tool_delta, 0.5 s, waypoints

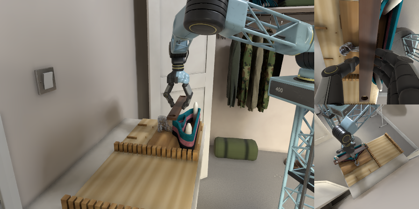R 107 346 1127, 2 100 -1, 97 -3 -25, 39, tips 0 -32 175, 30 30 178, 0 30 178, -30 31 178. Base. Camera 541, 0 30 96, 100 1 0

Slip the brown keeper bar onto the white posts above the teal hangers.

R500575507499500500486t500513496i500492498m500492498r500494498 B500500500
